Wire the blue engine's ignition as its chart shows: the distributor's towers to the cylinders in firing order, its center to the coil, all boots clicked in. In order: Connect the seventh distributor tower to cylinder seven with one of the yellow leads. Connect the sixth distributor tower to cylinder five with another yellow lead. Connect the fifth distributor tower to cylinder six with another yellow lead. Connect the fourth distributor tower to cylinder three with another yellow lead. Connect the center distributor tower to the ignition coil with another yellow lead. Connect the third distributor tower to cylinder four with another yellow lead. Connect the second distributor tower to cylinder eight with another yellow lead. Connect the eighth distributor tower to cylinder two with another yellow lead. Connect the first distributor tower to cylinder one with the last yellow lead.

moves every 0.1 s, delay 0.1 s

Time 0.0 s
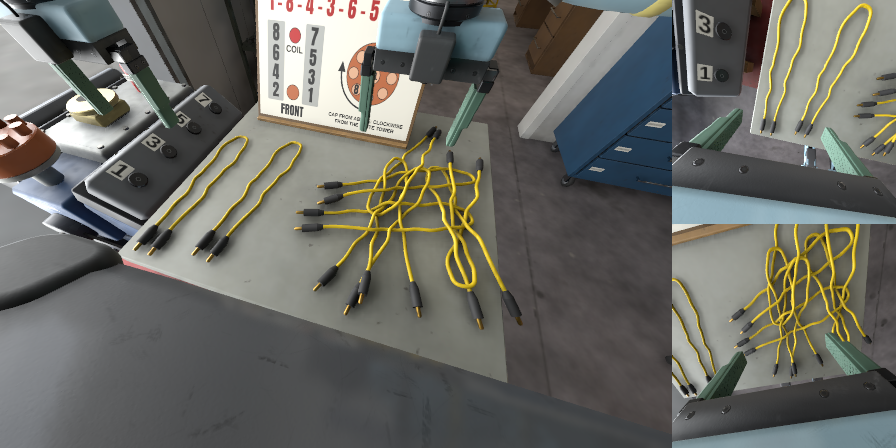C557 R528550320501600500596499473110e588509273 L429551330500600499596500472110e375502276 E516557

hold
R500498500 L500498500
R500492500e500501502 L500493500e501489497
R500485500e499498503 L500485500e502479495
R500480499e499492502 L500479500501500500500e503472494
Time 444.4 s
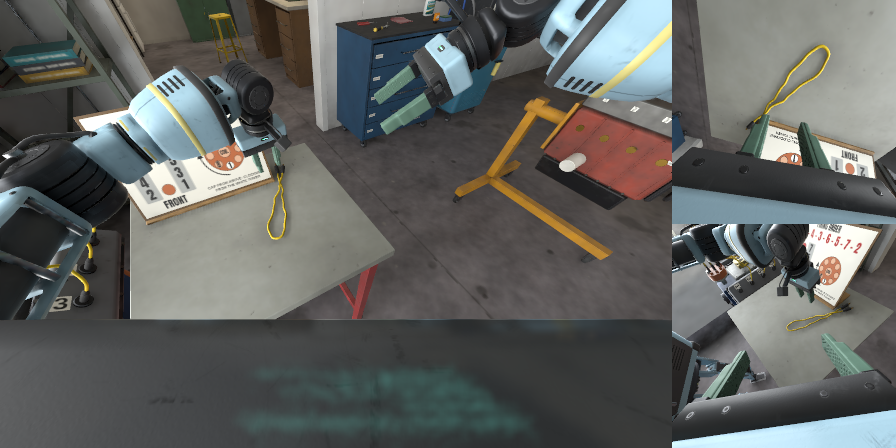C551 R522548351423564501501500600100e614525293 L458600377491597523414504449040e412553306 E500552

L487542509514525506500
L489539508513523505500
L492530506510518503500
L495519504507512502500
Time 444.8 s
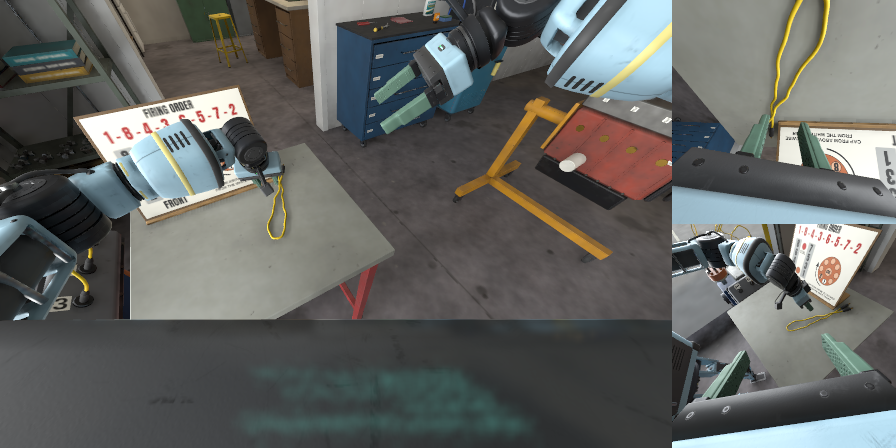C551 R522548351423564501501500600100e614525293 L452619380494590544401501485040e402562300 E500552

L498509502
L499502501501501500500
hold
hold
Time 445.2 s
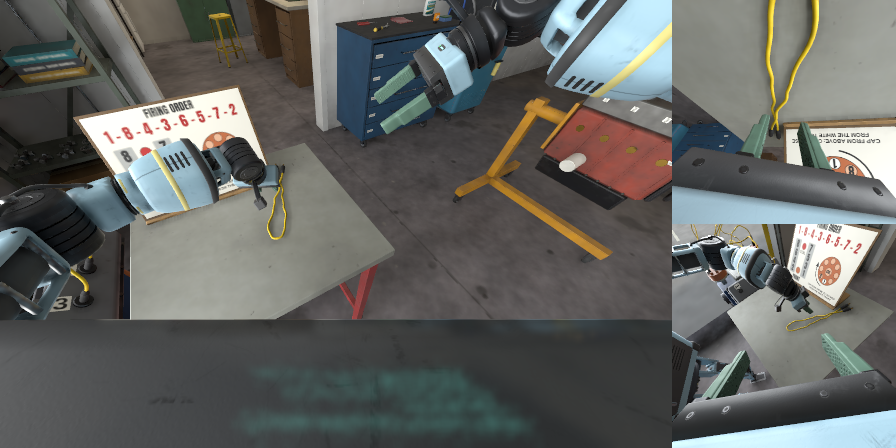C551 R522548351423564501501500600100e614525293 L450624381498587550400500496040e399565298 E500552

L500511500500500500482
L500522502
L500533503
L499536504
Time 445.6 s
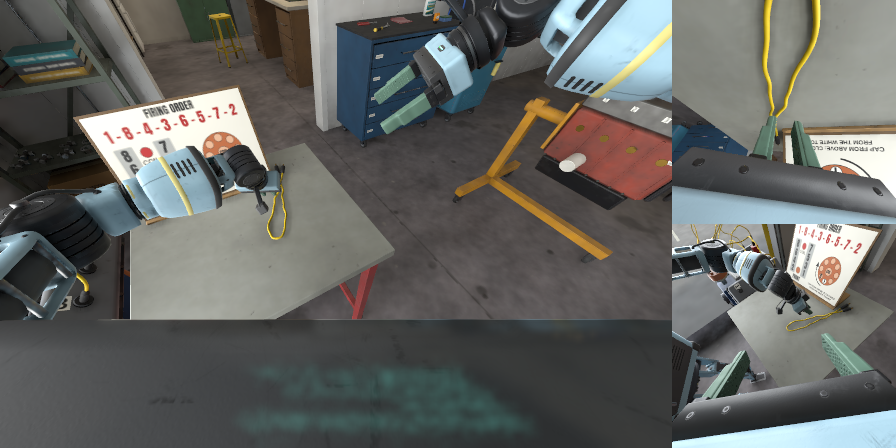C551 R522548351423564501501500600100e614526293 L451630382498587550400500496022e400567298 E500552

L499531504
L499521505
L499515507
L500513506
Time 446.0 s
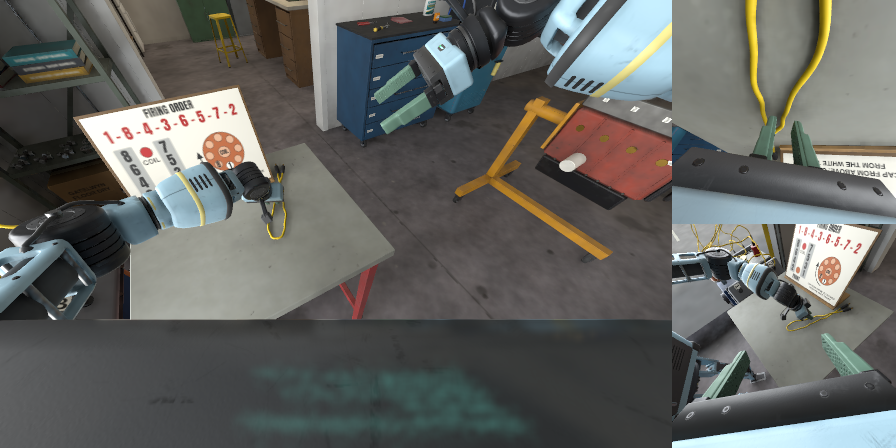C551 R522548351423564501501500600100e614525293 L450642384498587550400500496022e405573298 E500552

L500509506
L500507504
L500504502
hold
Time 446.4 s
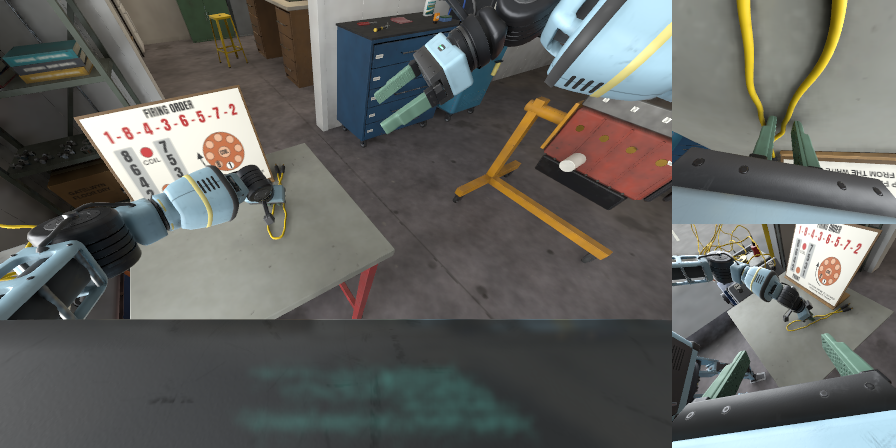C551 R522548351423564501501500600100e614525293 L450645386498586550400500496022e408575299 E500552

hold
L499504501
L499504501500500499492
L499503501
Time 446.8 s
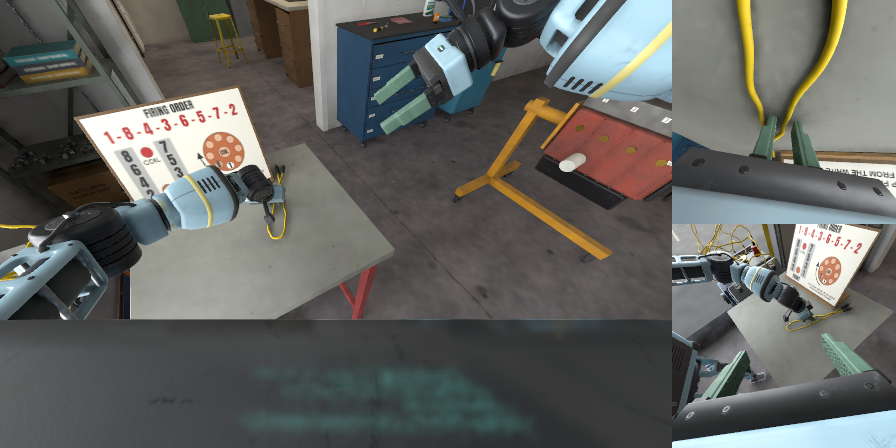C551 R522548351423564501501500600100e614526293 L450645386498586550400500496022e408575299 E500552

L499501501500500500478
hold
hold
hold
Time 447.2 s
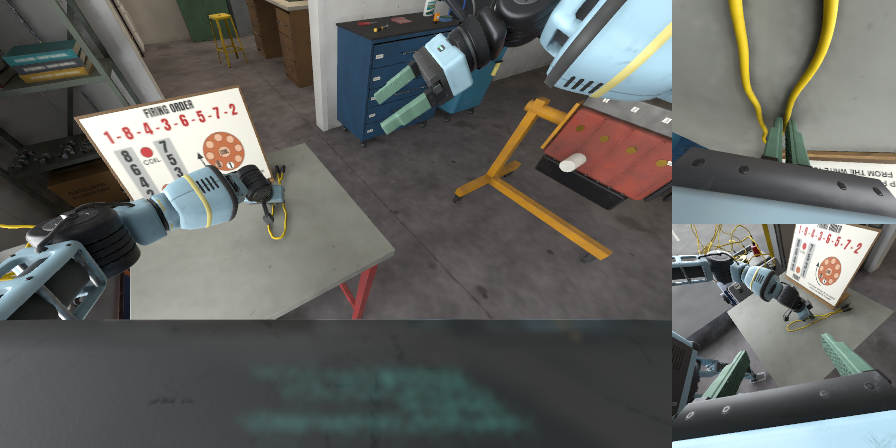C551 R522548351423564501501500600100e614526293 L450645386498587550400500496006e408574299 E500552

hold
hold
L501496498
L501490494
L500480488
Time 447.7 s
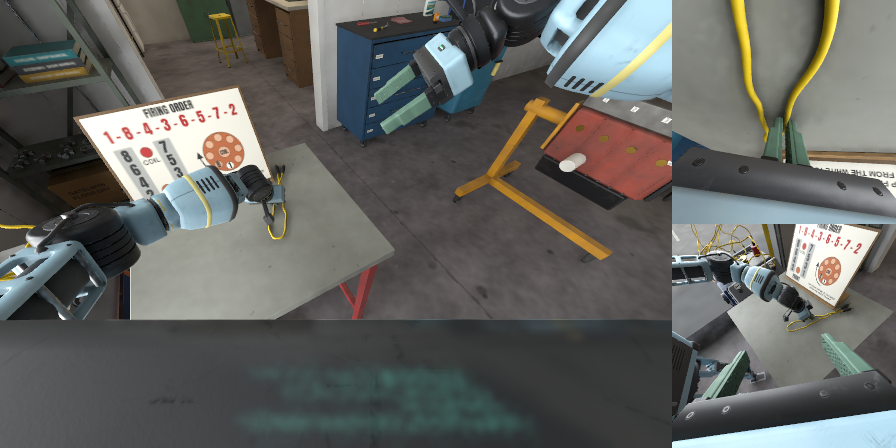C551 R522548351423564501501500600100e614525293 L450645385498587550400500496006e407574299 E500552

L500474483
L499471480e479484494
L498473478499499500500
L492478475499497500500
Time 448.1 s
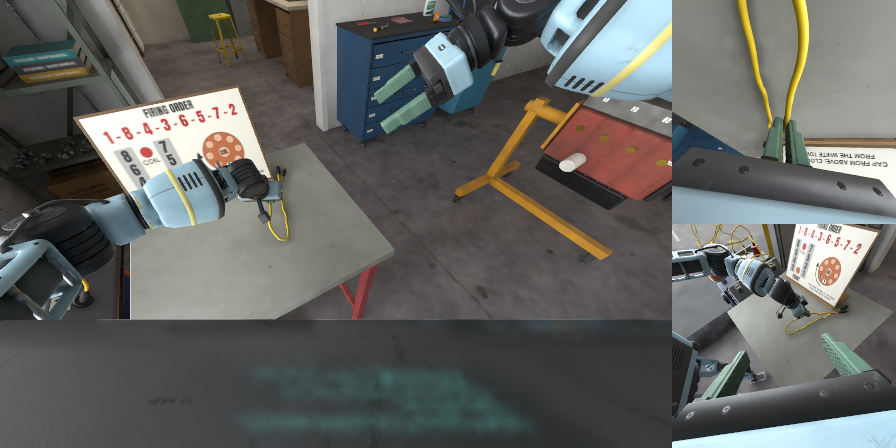C551 R522548351423564501501500600100e614525293 L450634379498586551400500496006e399570296 E500552

L486486471500494500500
L479492467500492500500
L475497465500490500500
L474499465499490500500
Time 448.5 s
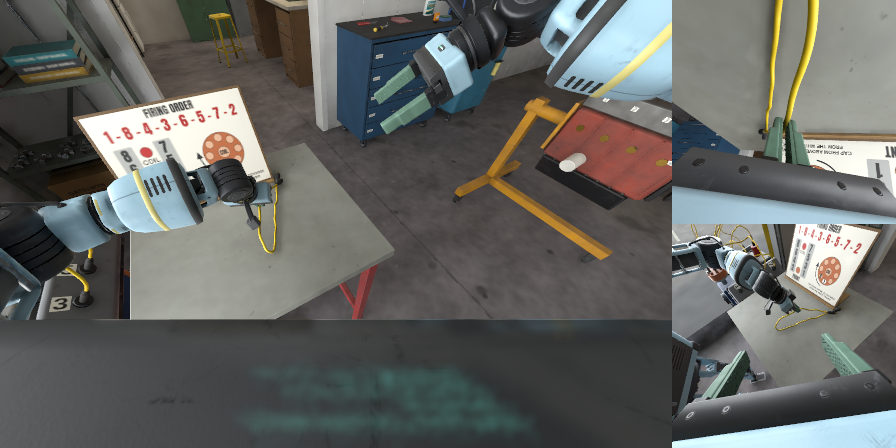C551 R522548351423564501501500600100e614526293 L444627366494586550401500488006e389566290 E500552

L474500465499490500500
L474500464500489500500
L475500465500490500500
L480504467500492500500
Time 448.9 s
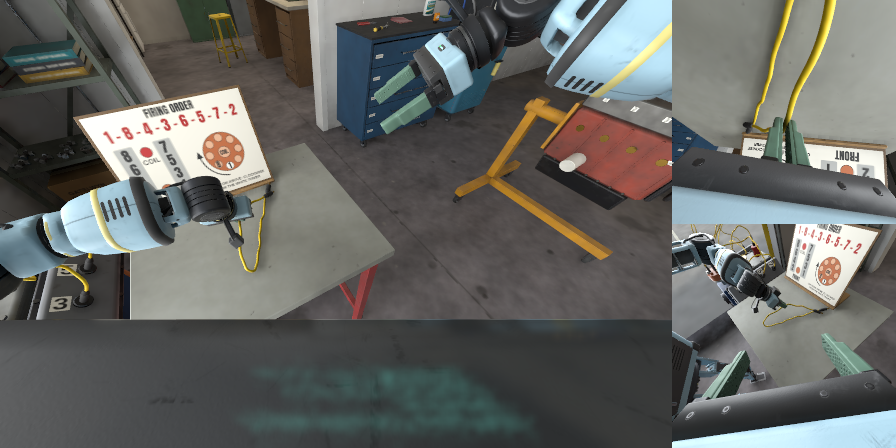C551 R522548351423564501501500600100e614525293 L433627351487586549404500473006e378565280 E500552

L487508470500494500500
L497515473499496500500
L504519477
L508522478
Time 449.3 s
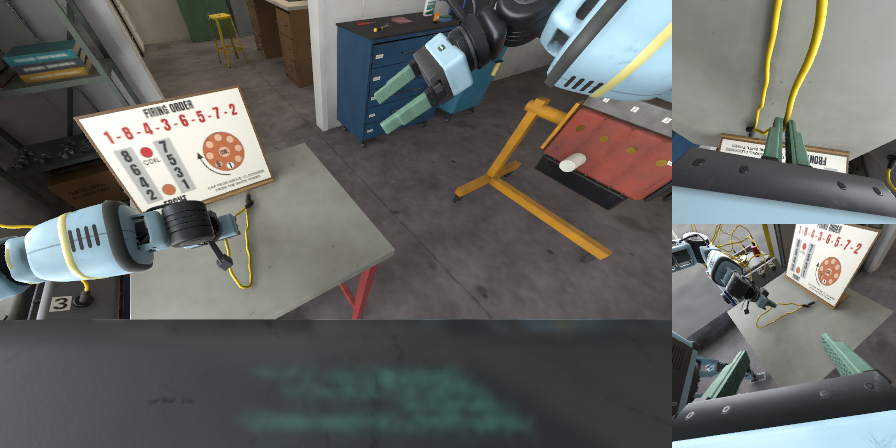C551 R522548351423564501501500600100e614526293 L427630338482586547407501464006e373566273 E500552

L509523478
L509522479e503509499
L508520481
L506515486
